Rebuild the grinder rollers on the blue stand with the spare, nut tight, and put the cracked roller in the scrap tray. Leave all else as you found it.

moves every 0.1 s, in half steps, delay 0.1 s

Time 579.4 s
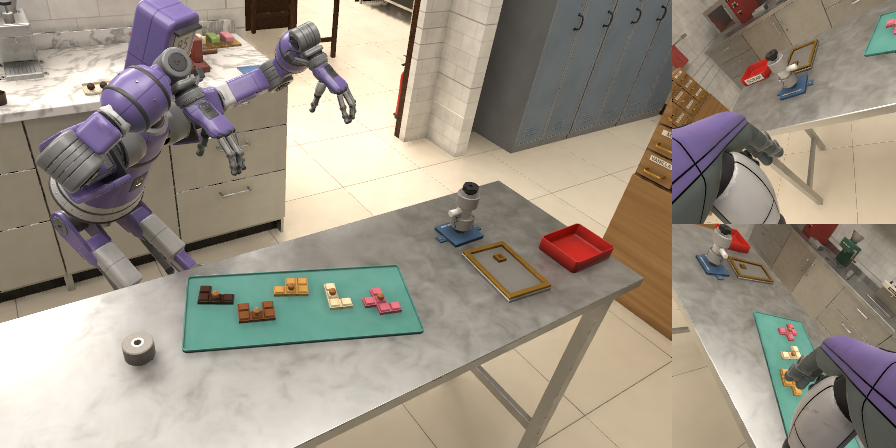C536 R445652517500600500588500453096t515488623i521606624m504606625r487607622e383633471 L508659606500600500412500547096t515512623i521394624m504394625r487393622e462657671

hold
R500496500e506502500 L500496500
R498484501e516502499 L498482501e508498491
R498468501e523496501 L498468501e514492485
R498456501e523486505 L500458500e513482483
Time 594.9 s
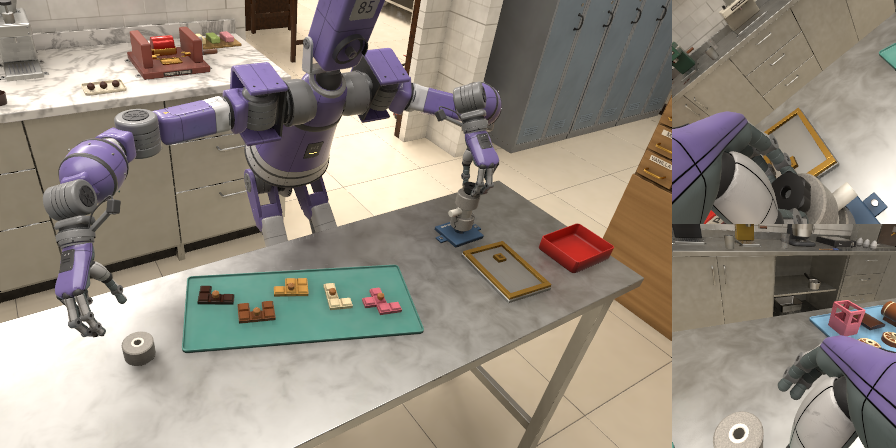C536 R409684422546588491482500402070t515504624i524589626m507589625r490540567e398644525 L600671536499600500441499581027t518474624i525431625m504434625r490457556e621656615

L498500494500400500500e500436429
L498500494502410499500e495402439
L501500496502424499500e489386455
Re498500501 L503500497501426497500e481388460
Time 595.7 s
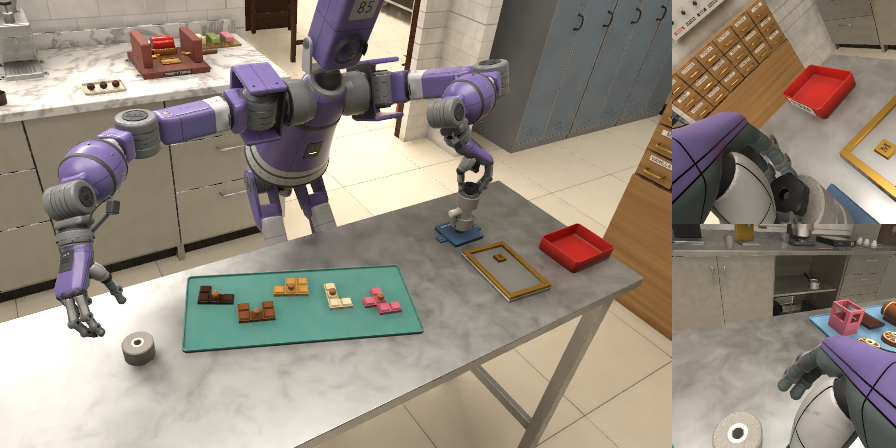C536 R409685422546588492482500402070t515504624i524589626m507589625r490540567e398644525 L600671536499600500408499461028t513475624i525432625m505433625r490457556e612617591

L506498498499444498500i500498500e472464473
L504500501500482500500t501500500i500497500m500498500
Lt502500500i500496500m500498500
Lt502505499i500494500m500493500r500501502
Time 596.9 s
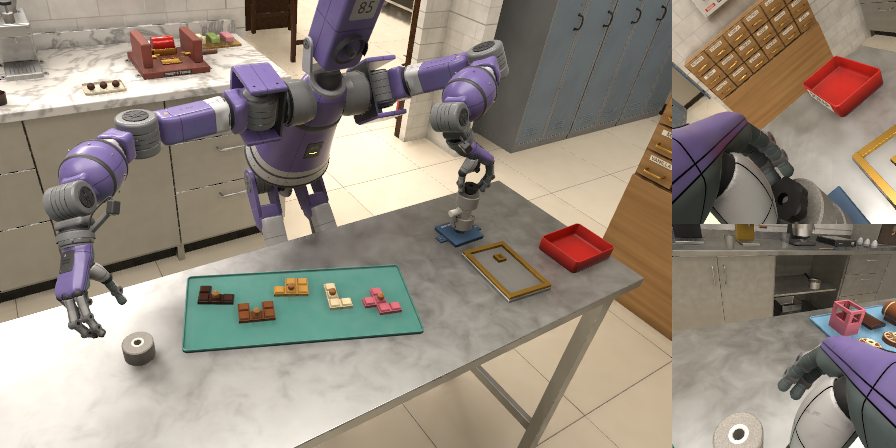C536 R409685422546588492482500402070t515504624i524589626m507589625r490540567e398644525 L600671536500600500404500472043t515482624i524424625m506424625r490459566e608609592

L501500502500604500500
L500500500500606500500e541558592
L498500501500606500500e539580594
L501500502500606500500
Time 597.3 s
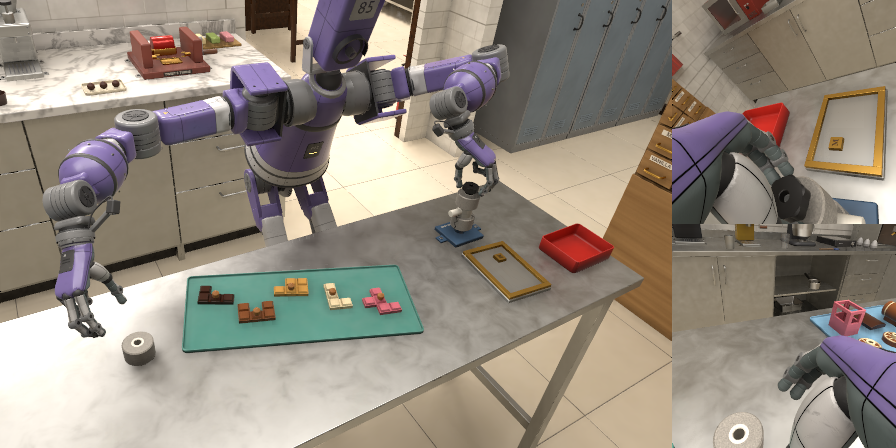C536 R409685422546588492482500402070t515504624i524589626m507589625r490540567e398644524 L600670536500600500413500549043t515482624i524424625m506424625r490460566e616616610

L503500501501606502500
L502500499501604502500
L502500499499604503500
L502500499499600503500
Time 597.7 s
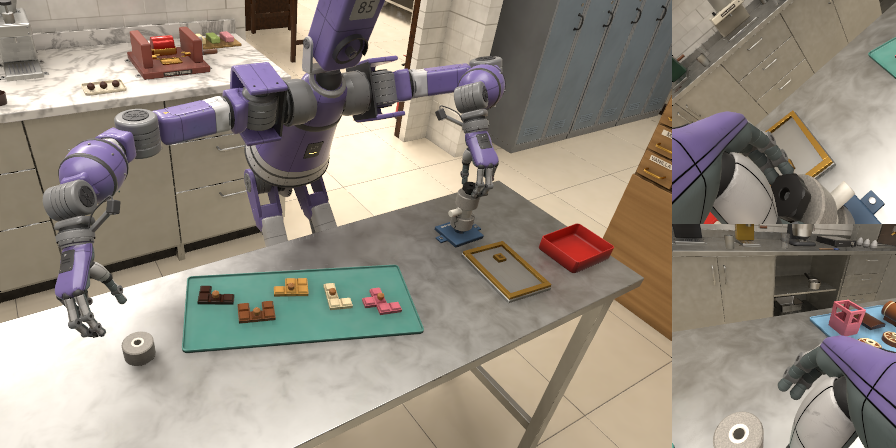C536 R409685422546588492482500402070t515504624i524589626m507589625r490540567e398644525 L600670536501600501473499596043t515482624i524424625m506424625r490460566e620629628

L502500499499596503500
L500500500500598500500
L499500498500598500500e505500463
L501500497500600500500
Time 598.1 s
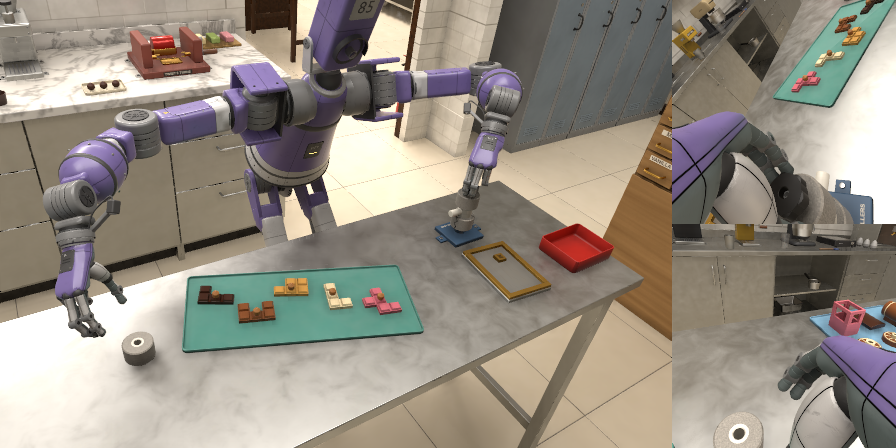C536 R410685422546588492482500402070t515504624i524589626m507589625r490540567e398644525 L600670536501600501545499589043t515482624i524424625m506424625r490460566e621633630

L502500499500604500500
L500502500500606500500e498494410
L497502499500606500500t500497500i500503500m500504500
L498500501500606500500t500496500i500504500m500505500
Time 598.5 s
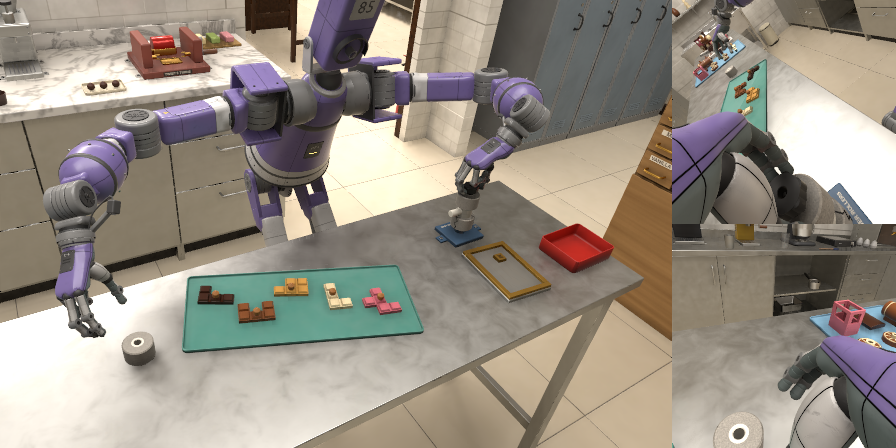C536 R410685422546588492482500402070t515504624i524589626m507589625r490540567e398644525 L601670536500600500595500532043t515482624i524424625m506424625r490460566e621633614

L500500500502608499500i500504500e478494400
L500500500501606497500t500497500i500504500m500505500
L500500500501594497500t500497500i500504500m500499500e473492425
L500500500501556497500i500504500m500499500
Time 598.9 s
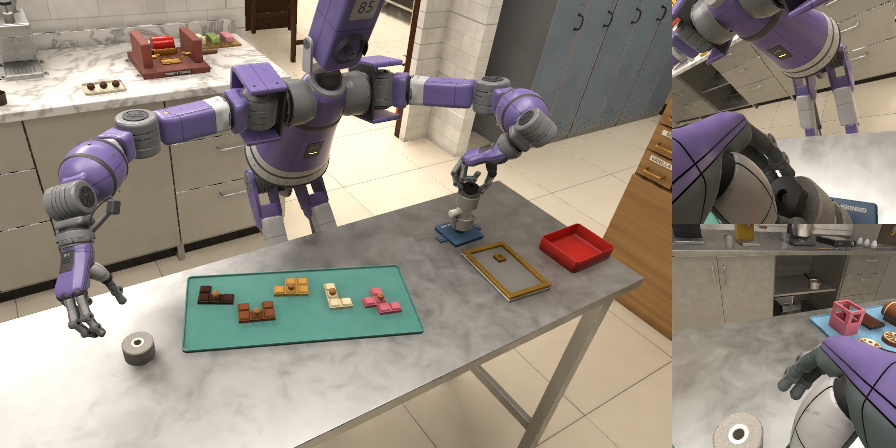C536 R409685422546588492482500402070t515504624i524589626m507589625r490540567e398644525 L600670536500600500585500448033t515478624i524430625m506429625r490460566e615632591

L502500499499506498500t500497500e496482499
L503500501499450498500t500492499i499504499m500505499r500500499e511482534
L501500502500410500500t501481496i499509498m500511497r500500497
L500500500500394500500t503471490i498515495m499517494
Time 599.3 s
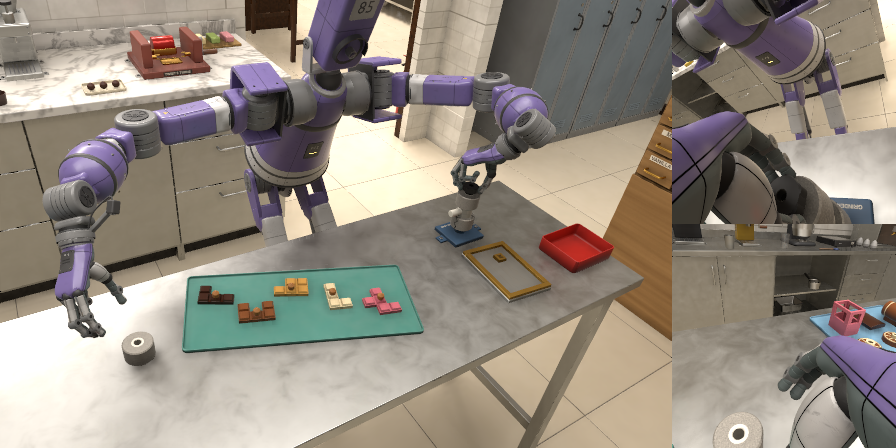C536 R409685422546588492482500402070t515504624i524589626m507589625r490540567e398644525 L600670536501600500593499464031t515475624i524431625m506428625r490460566e616629593

L502500499500392500500t504465485i498518494m499519492r500500497
L501500497498392501500t504465485i497519494m499520492r500500497
L501500497498392501500t504467486i497518494e509504598
L501500497498390501500t503469488i497517495m499518493r500500497
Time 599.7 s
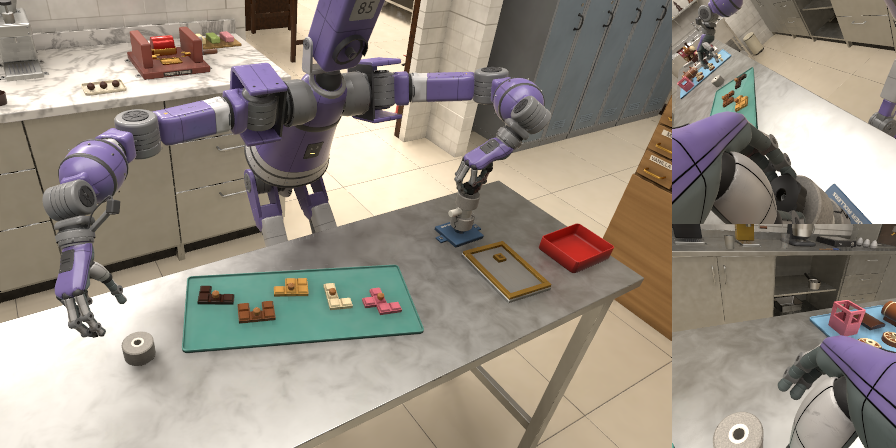C536 R409685422546588492482500402070t515504624i524589626m507589625r490540567e398644525 L600670536501600501591499542028t516473624i524431625m506429625r490460562e621631612

L501500497498394501500t502473490i498515496m499516495r500500497
L504500499498396501500t500477492i498512497m500513496e493494563
L504500499498400501500t499483495i499509498m500510497r500499497
L504500499497402499500t498487496i499508498m500509497
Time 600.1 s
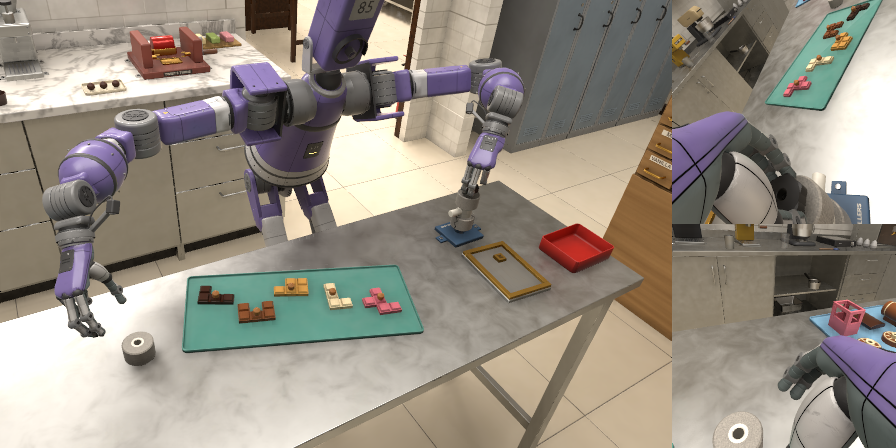C536 R409685422546588492482500402070t515504624i524589626m507589625r490540567e398644525 L600670536500600501527499596028t517474624i524431625m506429625r490460558e620630631

L504500499499400498500t498490498i499506499m500507498
L504500499500396500500t498488496i498508498m500508497r500499499e502492474
L504500499500392500500t499482494i498510497m500511496r500498499
L504500501499392498500t500477493i498512497m499513496
